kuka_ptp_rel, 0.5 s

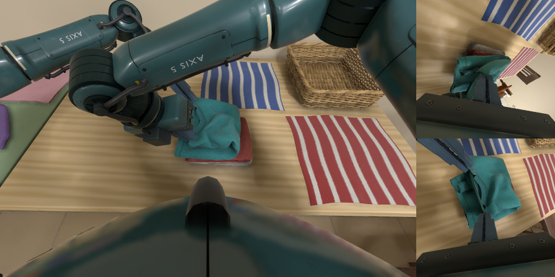R joints 107 -10 -104 95 -87 101 -73, 369 44 104, 31 -42 -85, -15 -91 39, 2. L joints 82 31 -81 77 -56 79 -131, 483 44 107, -31 -62 -72, 23 -78 58, 4. Torso joints 307. Base. Head 0 52. Camera 105 0 428, 62 0 -79, 0 -100 0

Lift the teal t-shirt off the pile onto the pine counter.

R: PTP_REL {A1 4.77, A2 0.39, A3 -0.70, A4 -0.60, A5 5.30, A6 -0.34, A7 -2.43}
R: GRIP(5.6)
L: PTP_REL {A1 3.35, A2 -0.56, A3 -0.28, A4 2.51, A5 -1.50, A6 0.33, A7 3.81}
L: GRIP(0.0)
